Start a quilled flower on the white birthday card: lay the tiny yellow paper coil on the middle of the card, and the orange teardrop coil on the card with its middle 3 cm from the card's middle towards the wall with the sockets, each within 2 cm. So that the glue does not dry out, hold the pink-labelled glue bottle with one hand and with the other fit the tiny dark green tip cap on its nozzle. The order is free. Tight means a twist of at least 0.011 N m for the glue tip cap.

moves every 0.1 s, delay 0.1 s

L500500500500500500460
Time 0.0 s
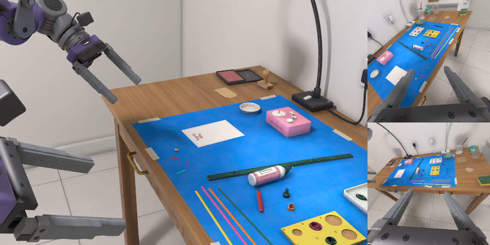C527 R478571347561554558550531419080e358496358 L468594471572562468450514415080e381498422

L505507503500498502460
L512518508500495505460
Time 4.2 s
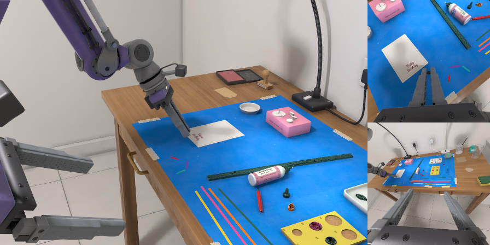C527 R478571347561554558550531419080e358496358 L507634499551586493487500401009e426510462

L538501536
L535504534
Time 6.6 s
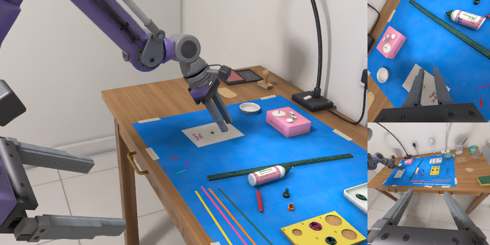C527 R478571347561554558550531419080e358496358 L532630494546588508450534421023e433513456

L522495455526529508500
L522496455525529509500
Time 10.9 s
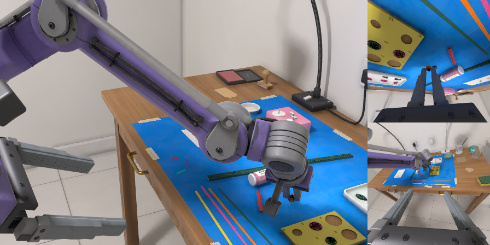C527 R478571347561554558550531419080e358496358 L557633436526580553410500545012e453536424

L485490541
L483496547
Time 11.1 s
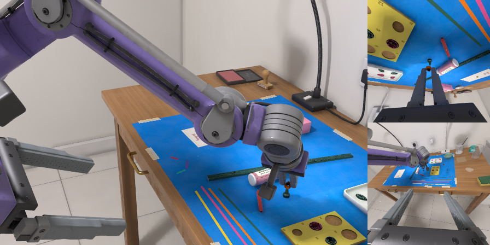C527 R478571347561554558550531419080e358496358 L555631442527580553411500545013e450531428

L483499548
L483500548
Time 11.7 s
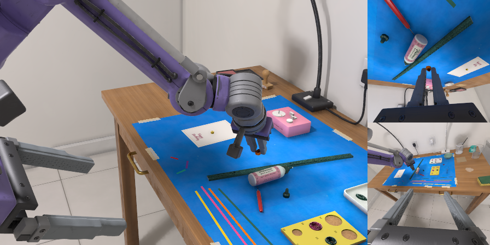C527 R478571347561554558550531419080e358496358 L543631474526580553411500545013e444522440

L483500548
L483500548
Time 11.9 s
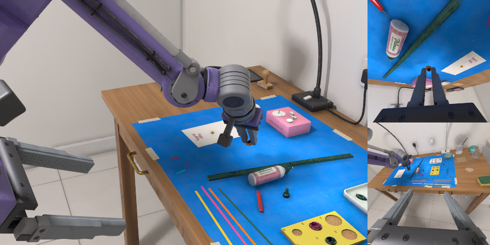C527 R478571347561554558550531419080e358496358 L539631484527580553411500545013e443520444

L483500548
L483500548
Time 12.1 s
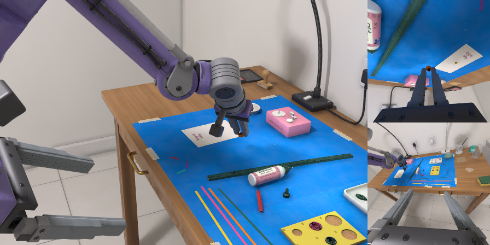C527 R478571347561554558550531419080e358496358 L536631495526581553411500545013e441519448

L483501547
L484507541
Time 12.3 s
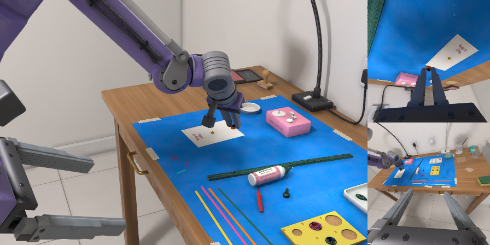C527 R478571347561554558550531419080e358496358 L532631506526581553411500545013e440519452

L488516533
L494522519
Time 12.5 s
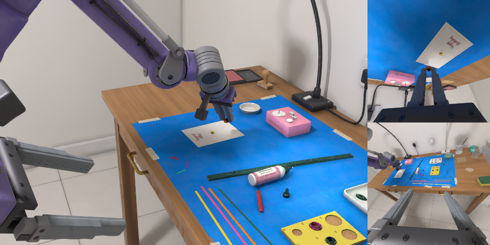C527 R478571347561554558550531419080e358496358 L528634516527580553411500545013e441520455

L498524506
L499519500
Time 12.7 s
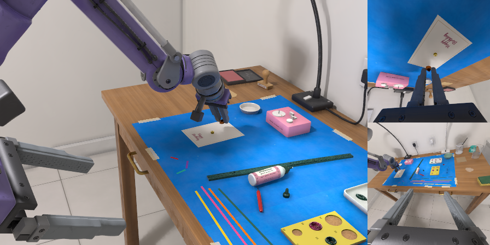C527 R478571347561554558550531419080e358496358 L528638517527580553411500545013e444523457

L500513499
hold
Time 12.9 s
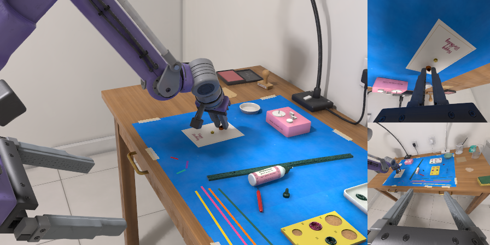C527 R478571347561554558550531419080e358496358 L528642517526580553410500545013e445525457

L500502500
hold
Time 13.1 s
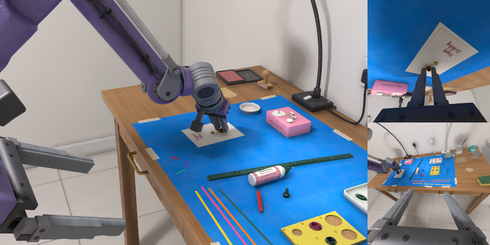C527 R478571347561554558550531419080e358496358 L528643517526580553410500545013e446525458

hold
L500500500500500500510
L500500500500500500508
hold
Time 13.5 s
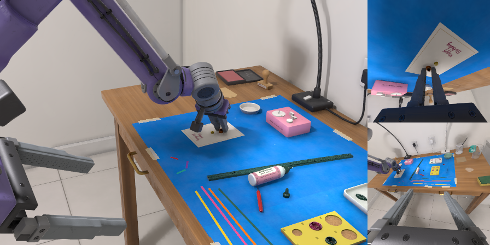C527 R478571347561554558550531419080e358496358 L528643517526580553410500545013e446525458

hold
L500500500500500500497
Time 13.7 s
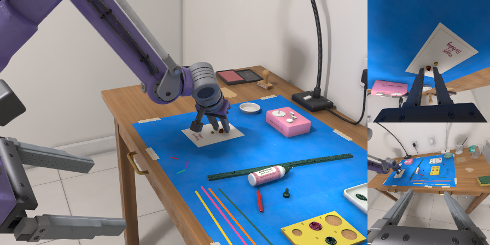C527 R478571347561554558550531419080e358496358 L528643517526580553410500545021e446525458

L500500500500500500490
hold
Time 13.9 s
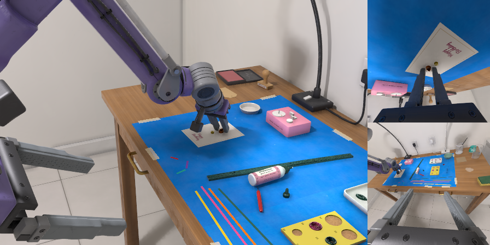C527 R478571347561554558550531419080e358496358 L528643517526580553410500545013e446525458

L500500500500500500507
hold
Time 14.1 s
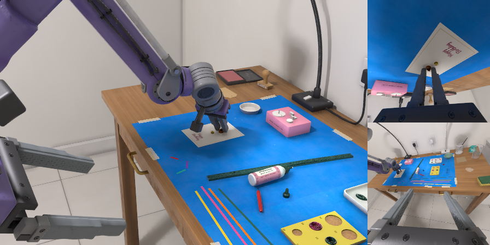C527 R478571347561554558550531419080e358496358 L528643517526580553410500545013e446525458

hold
hold
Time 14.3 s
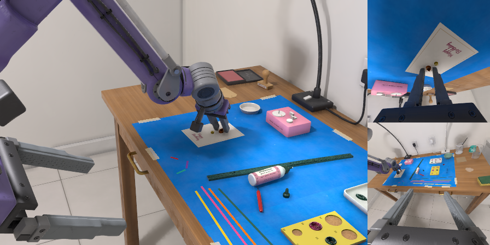C527 R478571347561554558550531419080e358496358 L528643517526580553410500545020e446525458

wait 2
R507506512499500500464 L500490500
R516513525497500500500 L500479500
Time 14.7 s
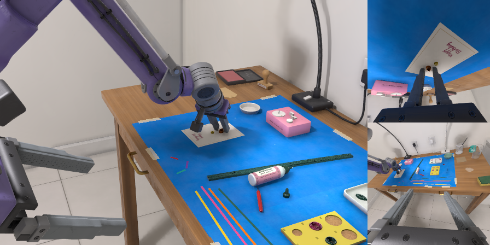C527 R478571347561554558550531419080e358496358 L528643517526580553410500545020e445524457

R521518533496499500500 L500472500
R523521537496499501500 L500469500
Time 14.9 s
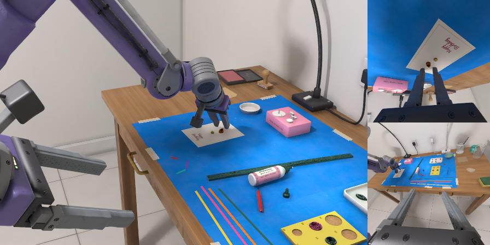C527 R482575354560556557550529418054e361497357 L528637517526581553410500545020e442521456

R525521539496499501500 L500471500
R525521540496500500500 L500477500
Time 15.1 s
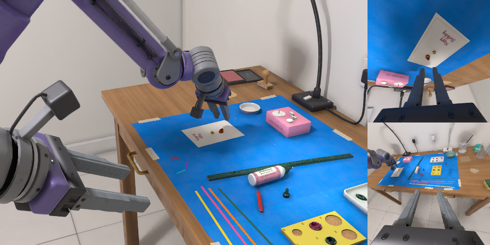C527 R488579363559558556551527418044e365497355 L528630517526581553410500544020e438517455

R524521540496500500500 L500488500
R524521539496499500500
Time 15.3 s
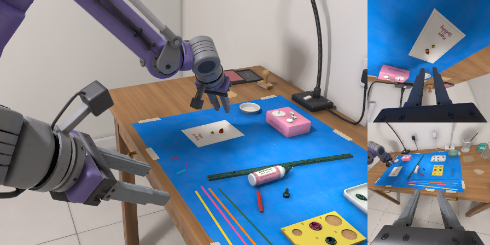C527 R493584372559560554551524417044e370498355 L528626517526581553410500544020e436516454

R525521539496499500500 L501500500
R525521539496499501500
